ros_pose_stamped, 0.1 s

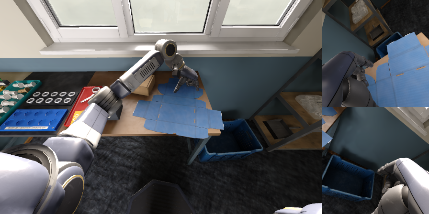R 341 -477 263, 0 0 -100, 100 0 0, 72, tips 15 -12 123, 16 105 124, 6 44 74, -10 40 67, -22 39 60. L 575 -42 171, 3 0 -100, -25 97 -1, 72, tips 15 12 123, 16 -106 124, 6 -44 74, -10 -40 66, -22 -39 60. Base. Head 10 50. Camera 109 11 574, 63 11 -77, 17 -99 0
right_pose: {position: {x: 0.3407, y: -0.4773, z: 0.2630}, orientation: {x: -0.707, y: -0.707, z: 0.000, w: 0.001}}
right_gripper: {position: 0.0718}
right_thumb: {thumb_x: 0.0151, thumb_y: -0.0123, thumb_z: 0.1230}
right_index: {index_x: 0.0156, index_y: 0.1055, index_z: 0.1238}
right_middle: {middle_x: 0.0059, middle_y: 0.0436, middle_z: 0.0743}
right_ring: {ring_x: -0.0102, ring_y: 0.0404, ring_z: 0.0667}
right_little: {little_x: -0.0216, little_y: 0.0391, little_z: 0.0598}
left_pose: {position: {x: 0.5750, y: -0.0423, z: 0.1706}, orientation: {x: -0.128, y: 0.992, z: -0.002, w: 0.017}}
left_gripper: {position: 0.0719}
left_thumb: {thumb_x: 0.0151, thumb_y: 0.0123, thumb_z: 0.1230}
left_index: {index_x: 0.0156, index_y: -0.1055, index_z: 0.1238}
left_middle: {middle_x: 0.0061, middle_y: -0.0438, middle_z: 0.0743}
left_ring: {ring_x: -0.0102, ring_y: -0.0397, ring_z: 0.0664}
left_little: {little_x: -0.0216, little_y: -0.0389, little_z: 0.0598}
base: {forward: 0.0000, left: 0.0000, turn_left: 0.000}
head: {pan: 0.173, tilt: 0.874}

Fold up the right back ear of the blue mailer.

right_pose: {position: {x: 0.3407, y: -0.4775, z: 0.2628}, orientation: {x: -0.707, y: -0.707, z: 0.000, w: 0.002}}
right_thumb: {thumb_x: 0.0149, thumb_y: -0.0120, thumb_z: 0.1231}
right_index: {index_x: 0.0157, index_y: 0.1056, index_z: 0.1242}
right_middle: {middle_x: 0.0059, middle_y: 0.0436, middle_z: 0.0742}
right_ring: {ring_x: -0.0102, ring_y: 0.0404, ring_z: 0.0664}
right_little: {little_x: -0.0208, little_y: 0.0387, little_z: 0.0595}
left_pose: {position: {x: 0.5746, y: -0.0080, z: 0.1476}, orientation: {x: -0.137, y: 0.990, z: -0.004, w: -0.033}}
left_gripper: {position: 0.0718}
left_thumb: {thumb_x: 0.0151, thumb_y: 0.0120, thumb_z: 0.1231}
left_index: {index_x: 0.0157, index_y: -0.1057, index_z: 0.1242}
left_middle: {middle_x: 0.0061, middle_y: -0.0437, middle_z: 0.0742}
left_ring: {ring_x: -0.0103, ring_y: -0.0395, ring_z: 0.0660}
left_little: {little_x: -0.0214, little_y: -0.0389, little_z: 0.0597}
head: {pan: 0.171, tilt: 0.874}
